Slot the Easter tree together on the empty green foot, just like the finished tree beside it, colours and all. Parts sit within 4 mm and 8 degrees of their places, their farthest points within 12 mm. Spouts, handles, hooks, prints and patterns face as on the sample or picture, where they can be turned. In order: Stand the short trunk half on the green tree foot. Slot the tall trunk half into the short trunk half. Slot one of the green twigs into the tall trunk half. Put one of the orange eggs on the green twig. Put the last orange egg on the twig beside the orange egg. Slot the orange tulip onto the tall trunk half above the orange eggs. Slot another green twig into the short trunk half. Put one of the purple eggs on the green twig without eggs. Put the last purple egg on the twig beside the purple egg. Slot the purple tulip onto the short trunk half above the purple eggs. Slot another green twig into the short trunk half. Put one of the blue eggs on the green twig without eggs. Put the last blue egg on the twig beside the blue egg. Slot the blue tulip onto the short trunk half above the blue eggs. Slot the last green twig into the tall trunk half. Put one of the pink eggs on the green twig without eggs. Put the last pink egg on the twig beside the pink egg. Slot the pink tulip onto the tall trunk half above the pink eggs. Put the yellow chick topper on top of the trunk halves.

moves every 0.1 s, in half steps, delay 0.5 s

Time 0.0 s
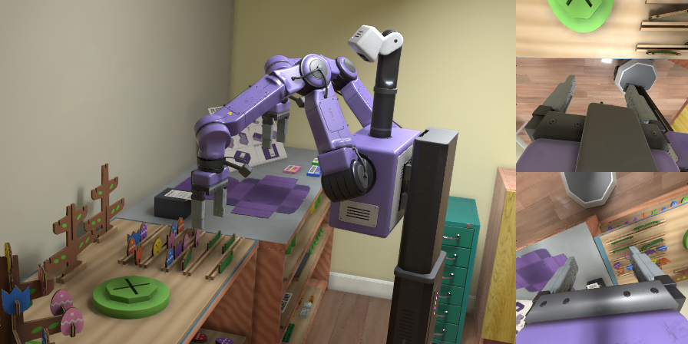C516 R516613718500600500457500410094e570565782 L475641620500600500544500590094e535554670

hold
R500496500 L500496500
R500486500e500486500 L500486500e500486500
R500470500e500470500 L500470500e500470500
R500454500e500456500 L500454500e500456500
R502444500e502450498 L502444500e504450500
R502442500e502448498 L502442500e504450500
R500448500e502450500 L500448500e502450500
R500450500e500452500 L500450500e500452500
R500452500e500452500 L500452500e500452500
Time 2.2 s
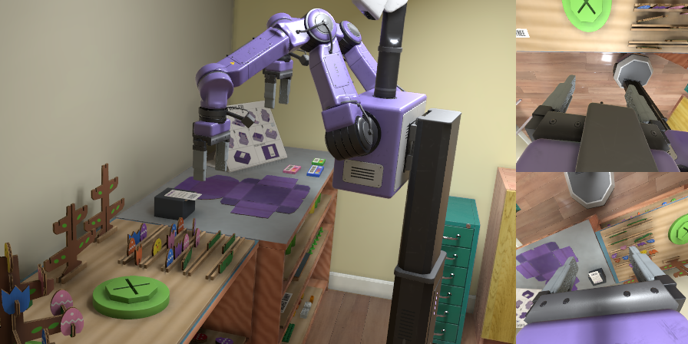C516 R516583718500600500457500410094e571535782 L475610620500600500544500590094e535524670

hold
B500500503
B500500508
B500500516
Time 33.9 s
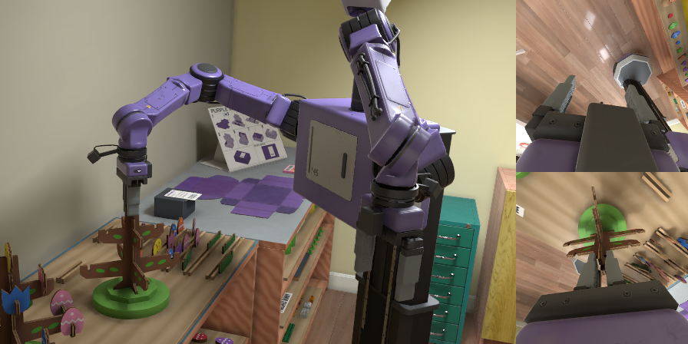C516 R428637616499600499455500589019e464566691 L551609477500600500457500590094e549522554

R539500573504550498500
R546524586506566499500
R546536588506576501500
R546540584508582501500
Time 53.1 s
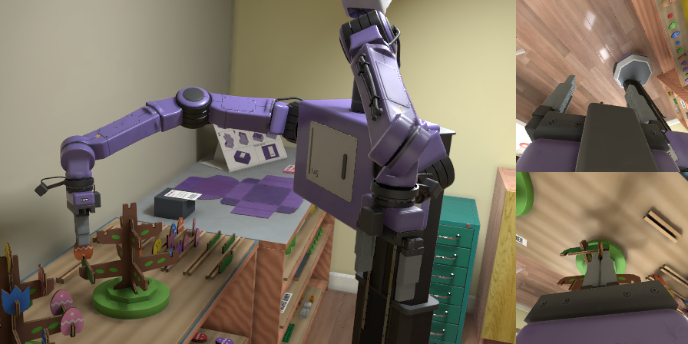C516 R399659615508599488456514588006e459580671 L551609477500600500457500590094e550522554

hold
R500504500500500496500
R500508498501500494500
R500512496
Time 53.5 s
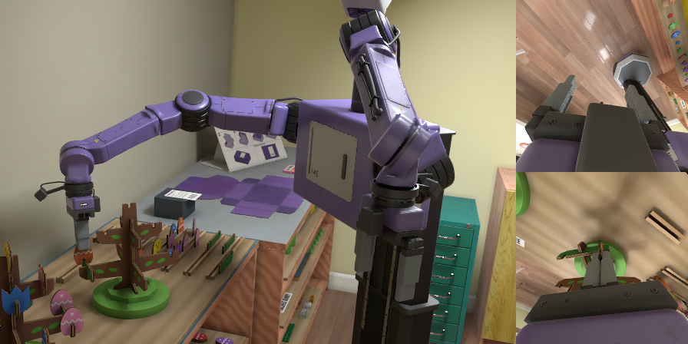C516 R399661615508599488456515588006e459582670 L551609477500600500457500590094e550522554

R502514498
R502514500
R502514500
R502514498
R502512498
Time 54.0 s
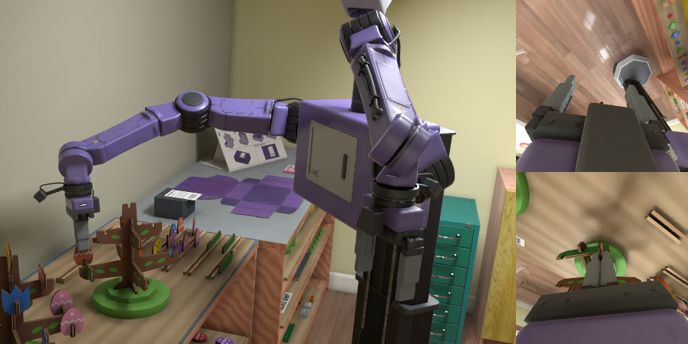C516 R399662615510599487456516588006e459583669 L551609477500600500457500590094e550522554

hold
hold
R502502498506500503500
R502500496513498507500
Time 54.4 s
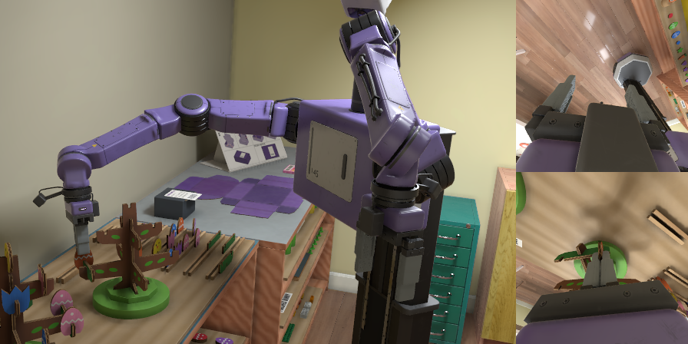C516 R400664614511599488456516588006e459584667 L551609477500600500457500590094e550522554

R503496494517498509500
R503492494517498507500
R501492494514498505500
R502492496510498505500
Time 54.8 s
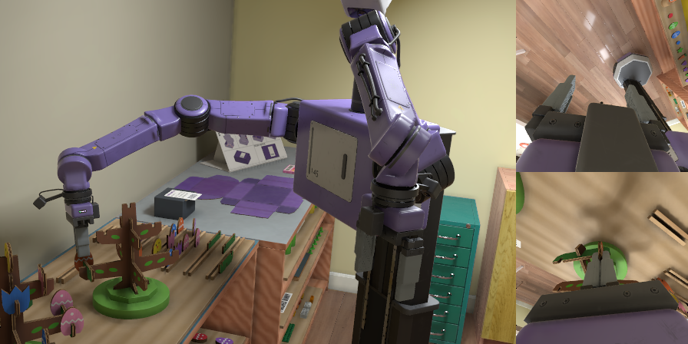C516 R400665614511599488456516588006e459585667 L551609477500600500457500590094e550522554

R500494498
hold
R500498500
hold
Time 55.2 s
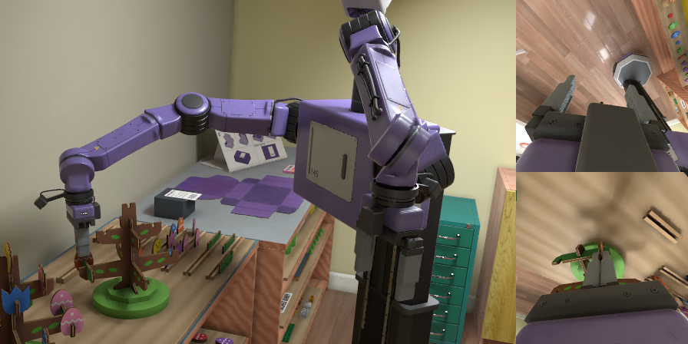C516 R400664614506600497455505589006e459583665 L551609477500600500457500590094e550522554

hold
R500500500500500500519
hold
hold
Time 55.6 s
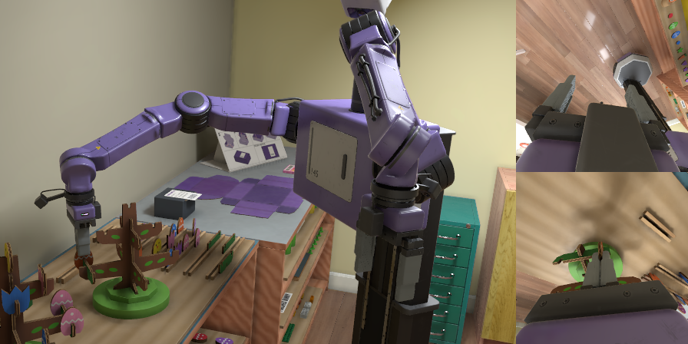C516 R400663613504600502454500589006e459581663 L551609477500600500457500590094e550522554

hold
R500490500
R500476500
R501454506500504500500
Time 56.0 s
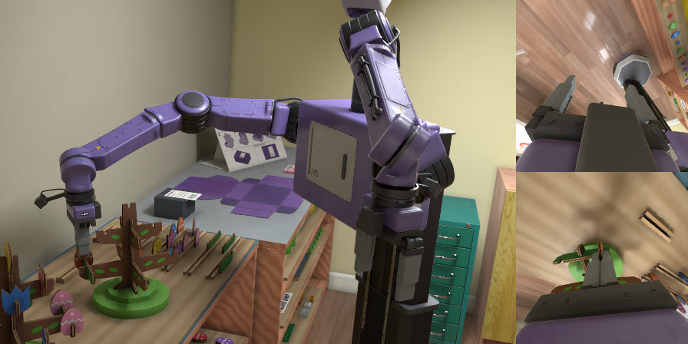C516 R400663613504600502454500589017e459581663 L551609477500600500457500590094e550522554

R503436514500508500500
R508440541500516500508
R511466577500526500500
R518496613502542500500
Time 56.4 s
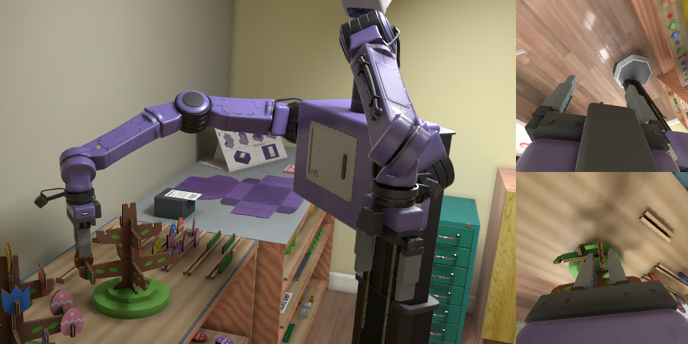C516 R400662613504600502454500589025e459581663 L551609477500600500457500590094e550522554

R524516632502556500500
R530524640502566502500
R536528641502576502500
R544528639502582502500
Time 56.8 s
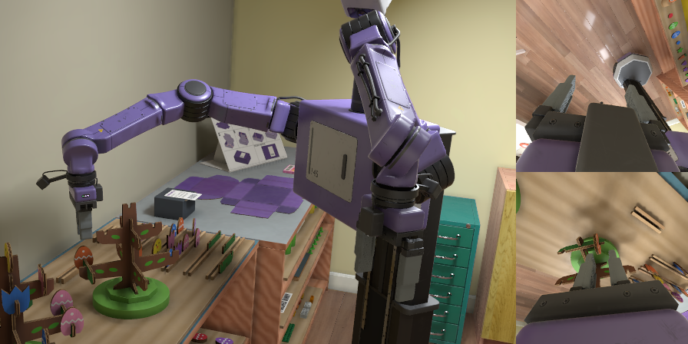C516 R401652618504600502460500592032e459575668 L551609476500600500457500590094e550522554

R550528638504588502500
R554528636504592502500
R558528635502596500500
R562528633502596500500
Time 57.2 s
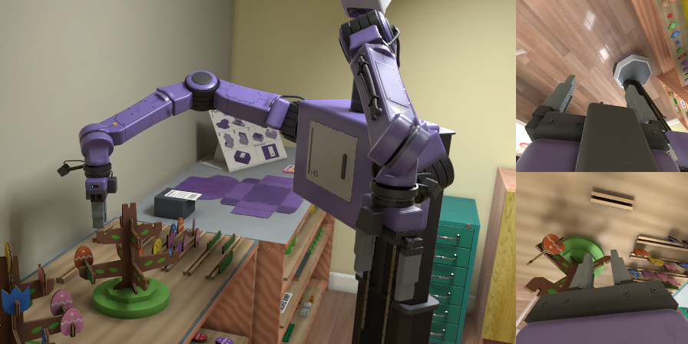C516 R405655642503600501496499600033e463571690 L551609477500600500457500590094e550522554

R566528633502596500500
R568528631502594502500e618590586
R568528631502590502500
R568528633504584500500
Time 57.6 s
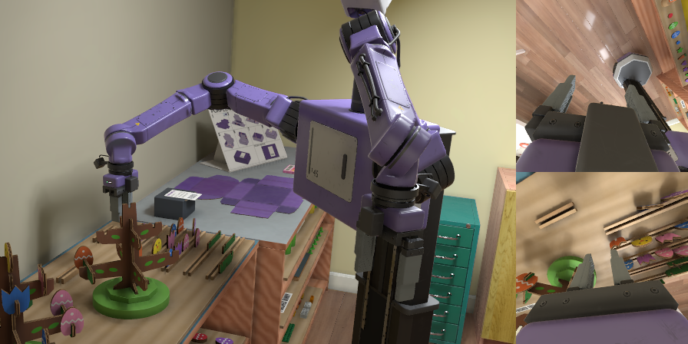C516 R414660668502600501552498585033e474574713 L551609477500600500457500590094e550522554

R568530633502578500500
R568528631502570500500
R565526629502558500500
R558526613502544498500
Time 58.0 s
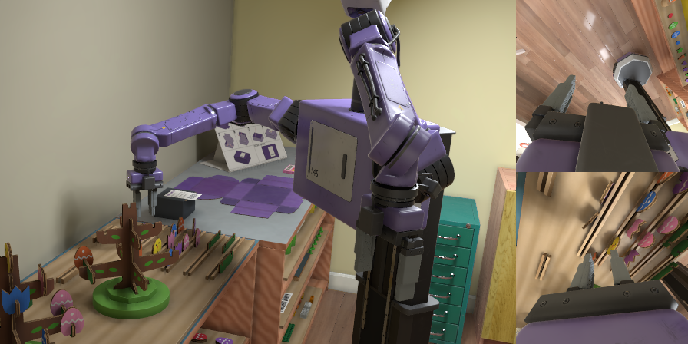C516 R426665693501600499592500539033e494588732 L551609477500600500457500590094e549522554

R544528589502530498500
R527526558502518498500
R513522529
R505514510502504500500
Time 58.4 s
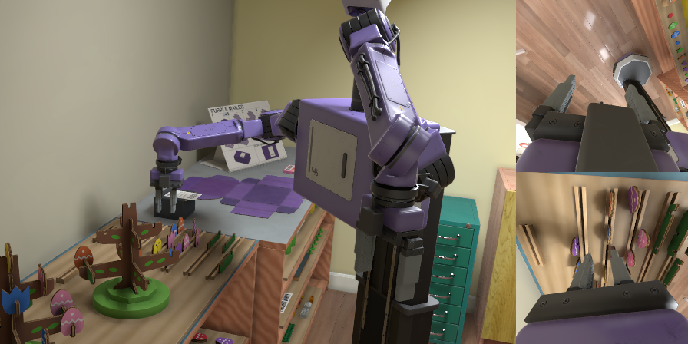C516 R439670717500600499600500491033e517602739 L551609477500600500457500590094e549522554

hold
hold
hold
hold
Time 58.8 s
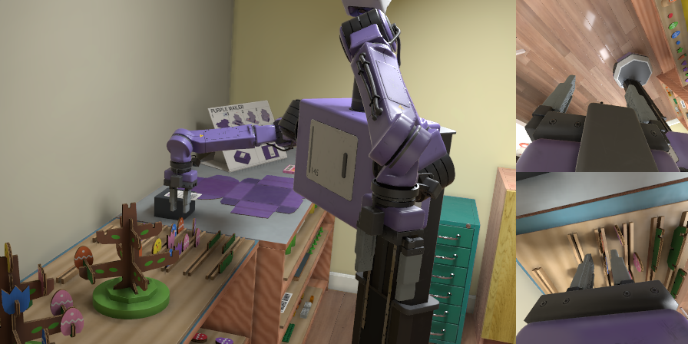C516 R446675732500600499596500473033e528607739 L551609477500600500457500590094e549522554

R500512502500498500500
R500526504
R500538504
R500540502
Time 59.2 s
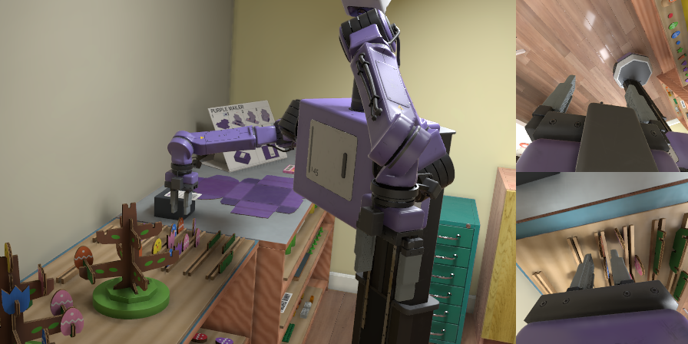C516 R446677732500600500596500472033e529607739 L551609477500600500457500590094e549522554

R500532502
R498520500
R500510500
R500504500502500500468
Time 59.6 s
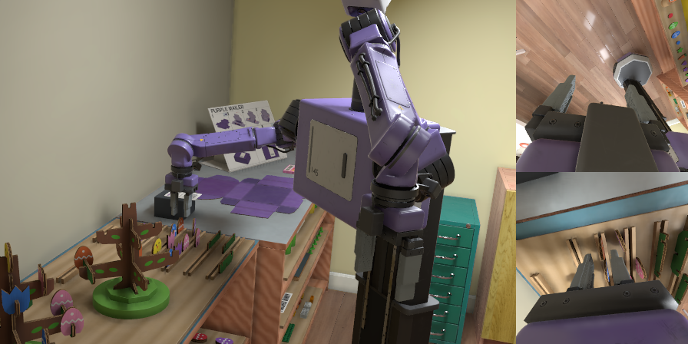C516 R447680733500600500596500473033e529608738 L551609477500600500457500590094e549522554

hold
R500500500
hold
R500498500
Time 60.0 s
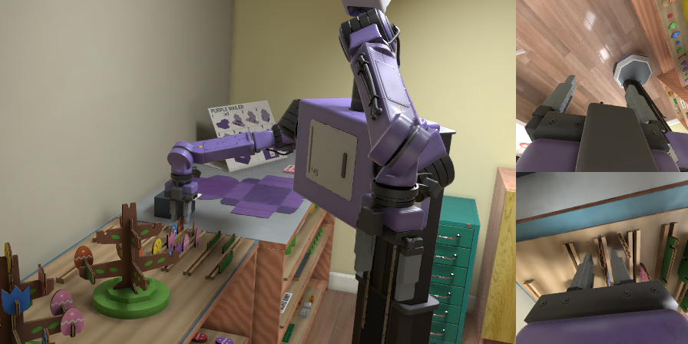C516 R446685733500600500596500473033e528610738 L551609477500600500457500590094e549522554

R500486500
R500470498
R495456488500496500500
R486446473500492500500
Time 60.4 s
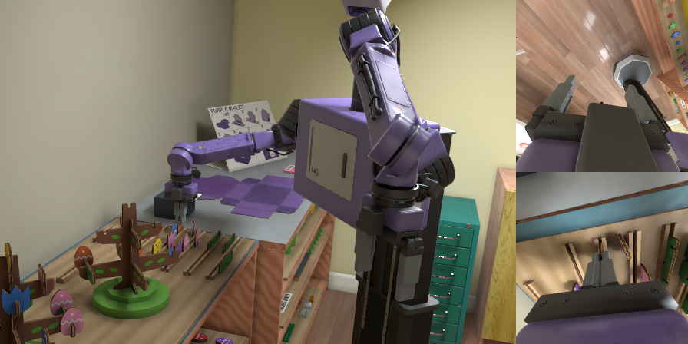C516 R446685733500600501596500473006e527610738 L551609477500600500457500590094e549522554

R469446442500484500500
R454450412502474500500
R444452388502464500500
R440452383502456500500
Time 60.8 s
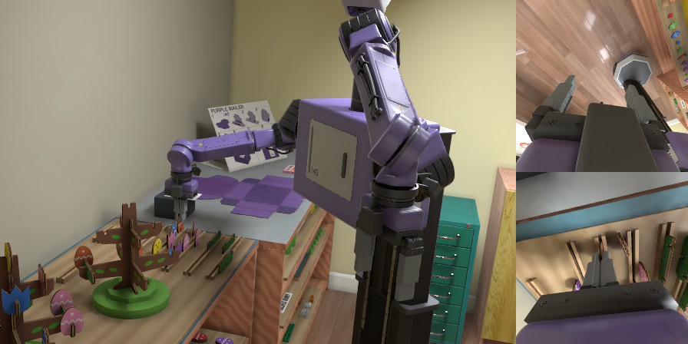C516 R446682733500600501596500473006e528609738 L551609477500600500457500590094e549522554

R439452381502450500500
R439452381502446500500
R439452381504440500500
R437452381504436500500
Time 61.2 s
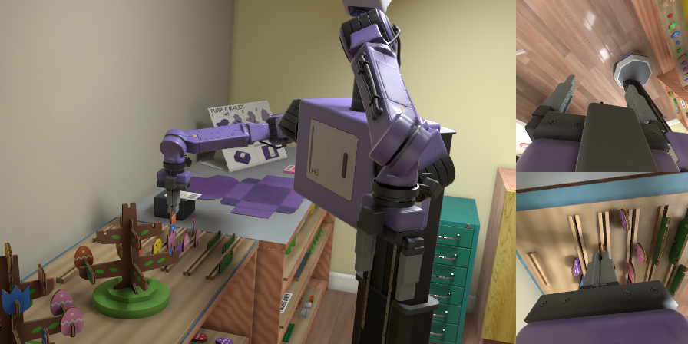C516 R440672721500600502599500485006e523605739 L551609477500600500457500590094e549522554

R435452381504432498500e392408433
R437452381504430498500e398416417
R443452377504426496500e410428408
R445450376504426498500e421440403
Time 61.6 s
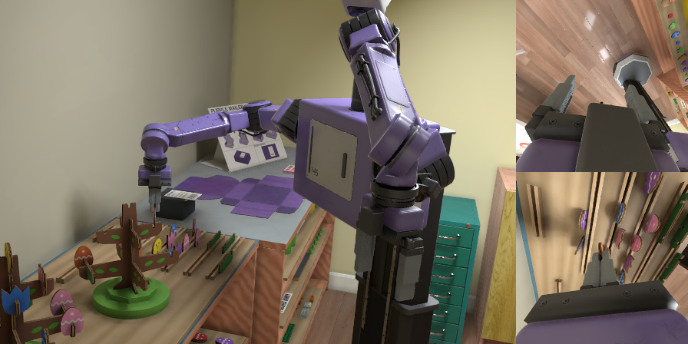C516 R429663698500600504598500518006e504596736 L551609477500600500457500590094e549522554

R453450374504426496500
R463450371504426496500
R470450368504426496500
R480450367504428496500
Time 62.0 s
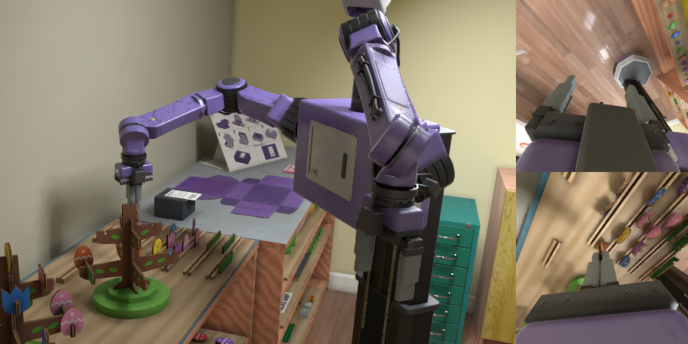C516 R417655676499600507581496559006e484578724 L551609477500600500457500590094e549522554

R490450366505430493500
R498450366505434493500
R504456365505438493500
R508462367503442494500
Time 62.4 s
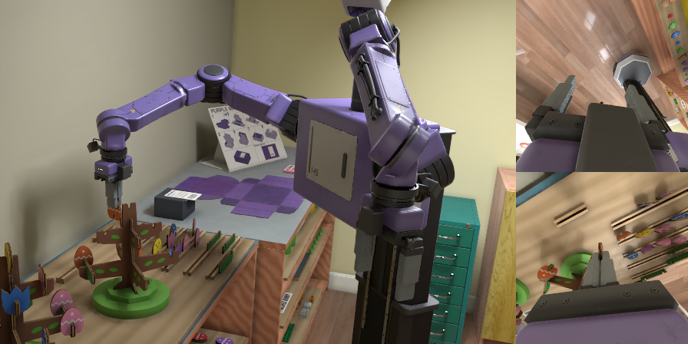C516 R409645652499599510544491589006e470568704 L551609477500600500457500590094e549522554

R509474379501452494500
R511488395502462496500
R509504415502472498500
R506516433502478498500
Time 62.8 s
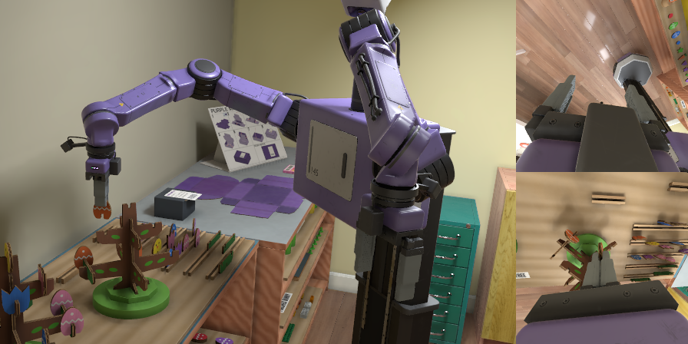C516 R408636626498599513500487599006e463563683 L551609477500600500457500590094e549522554

R504530449500482498500
R502540460500486498500
R502550472500488500500
R502556480502488500500
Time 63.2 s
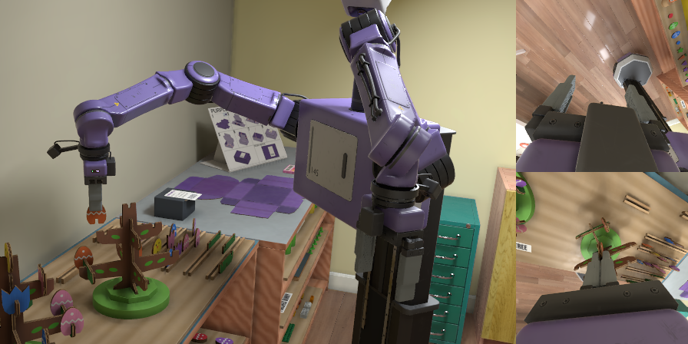C516 R410632604497599515470485594006e463562663 L551609477500600500457500590094e549522554

R501560490500490500500
R502560496500494500500
R500558500
R500554500500498500500
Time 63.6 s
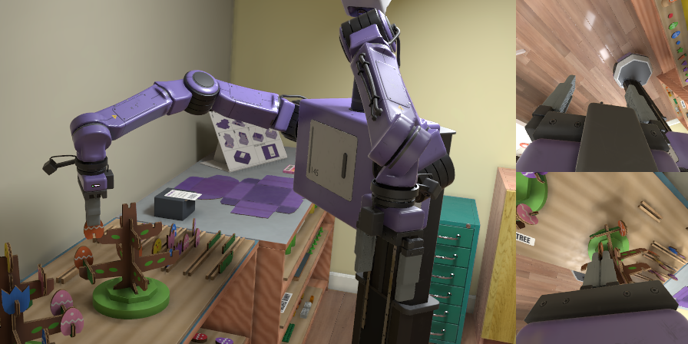C516 R411637594497599515459485590006e463567652 L551609477500600500457500590094e549522554

R500540500
R500524500
R500510500
hold
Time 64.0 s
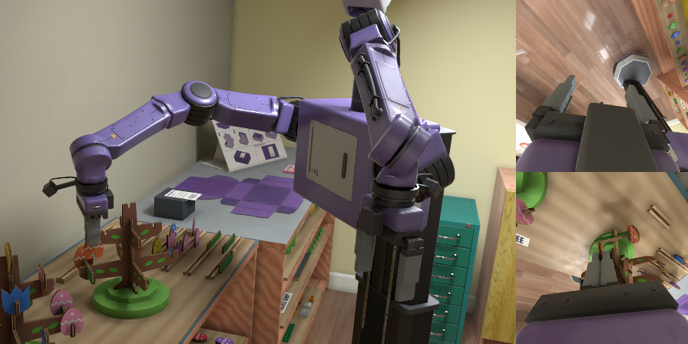C516 R411649592497599516454485588006e463573648 L551609477500600500457500590094e549522554

hold
hold
R496508500500502500500
R494516501498502502500
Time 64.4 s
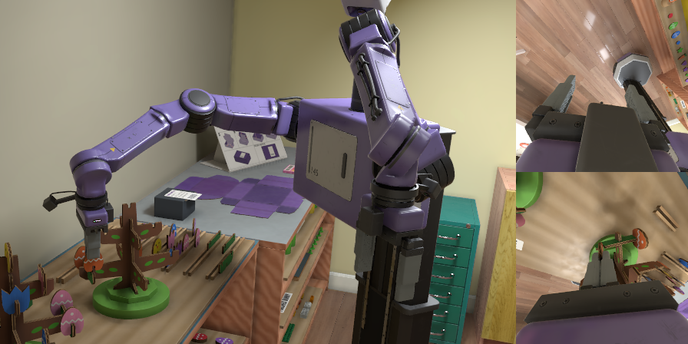C516 R411656592497599516454485587006e462578647 L551609477500600500457500590094e549522554

R496522500498502502500
R498520500
R500518502
R500516502
hold
